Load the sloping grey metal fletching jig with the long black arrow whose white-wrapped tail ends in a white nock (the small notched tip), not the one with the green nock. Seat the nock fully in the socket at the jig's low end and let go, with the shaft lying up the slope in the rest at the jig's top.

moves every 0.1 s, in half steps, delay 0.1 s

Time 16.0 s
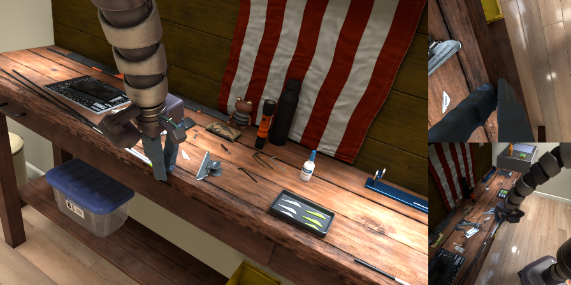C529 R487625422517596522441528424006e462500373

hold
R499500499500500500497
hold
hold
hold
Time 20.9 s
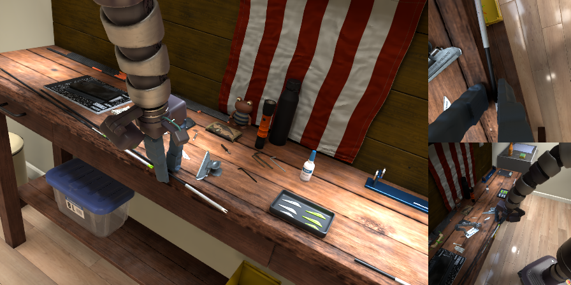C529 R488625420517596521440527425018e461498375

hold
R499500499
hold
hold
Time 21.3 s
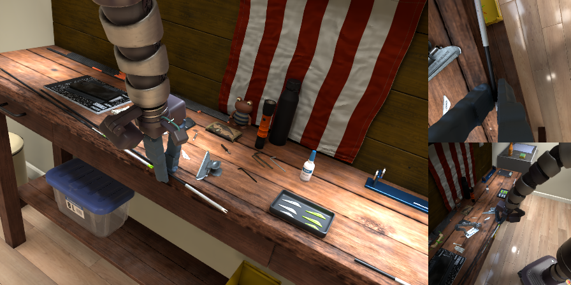C529 R488625420517596521440527425010e460498375

R500498497500498500490
hold
hold
R497498497
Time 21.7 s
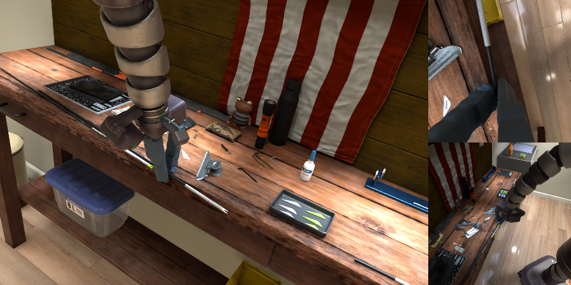C529 R488625420517596522441528424005e461498375

hold
hold
R497490497489500512500
R494484495480500522500
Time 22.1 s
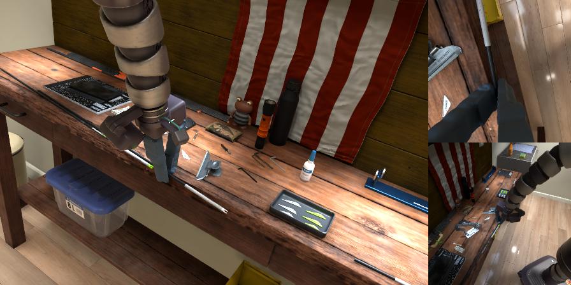C529 R488625420516597520441526424005e463499374

R495484487474500525500
R492482488473500524500e505514551
R482482484481500515500e499498537
R472488483e493488507
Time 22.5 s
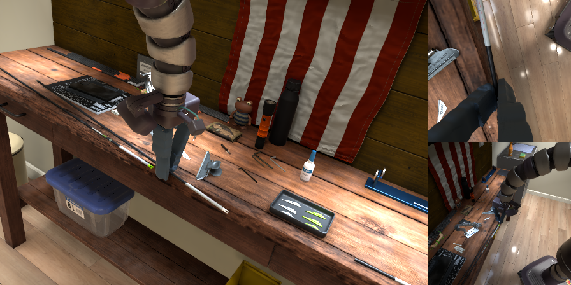C529 R487622418498600503438501422005e465501380

R467490492
R465494506
R473498521
R484498532
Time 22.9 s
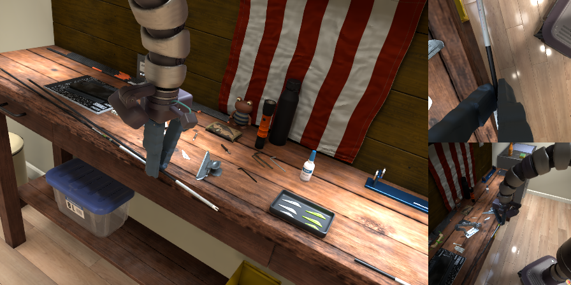C529 R480621418497600502438500421005e461499382

R502496537
R517494540
R524496539
R523498534503500500500
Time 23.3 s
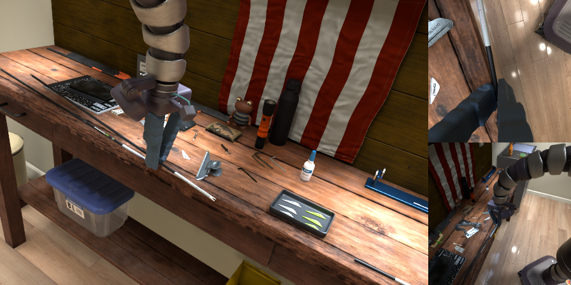C529 R481620427496600501438498421005e461504388

R514484529506500503500
R502468521509502505500
R487460520515506508500
R476458527519510509500
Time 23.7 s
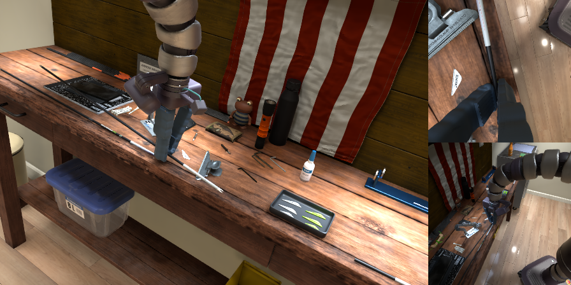C529 R484618433494600504438500422005e462505389

R472456531522514509500
R473456532523514510500
R476456532523514510500
R474456531523514510500
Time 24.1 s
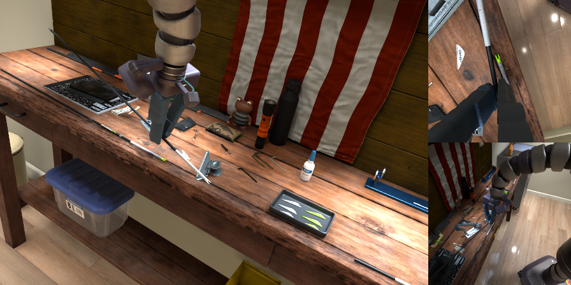C529 R478608440488597522430508429005e463497380

R473456530523514510500
R474456531523514510500
R474454531523514510500
R474454531523514507500
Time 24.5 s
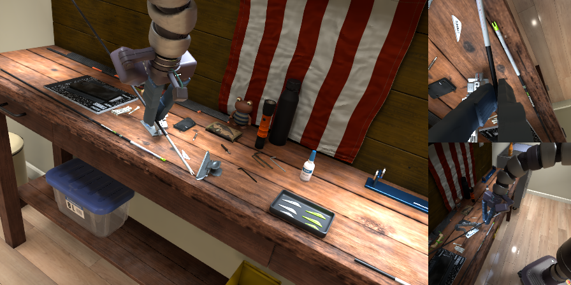C529 R473599448485591540421513440005e463493372

R473456530522514509500
R474454531523514510500
R476454529524512509500
R477454531524512509500
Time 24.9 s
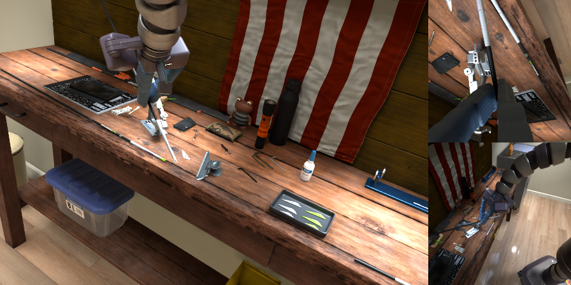C529 R468590455485582555414517451005e464491364

R477462525520512508500
R482470519516510506500
R492480509
hold
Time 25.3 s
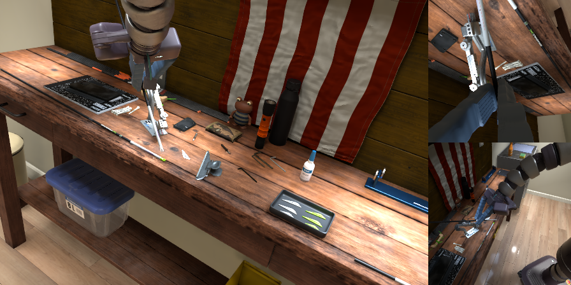C529 R464583460486573566410519460005e464491360

hold
hold
hold
R495494514
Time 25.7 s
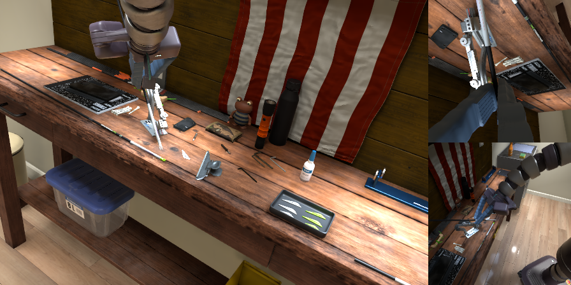C529 R464583460486573567410519460005e464491360

R492494536
R491494557
R490492564
R490488570
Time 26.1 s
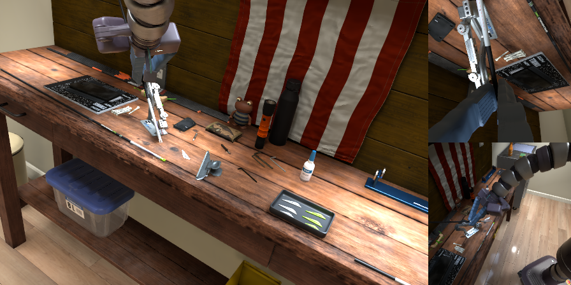C529 R462582471485574566410517459005e459493371

R490492567
R488492557501502499500
R492492544
R495492523
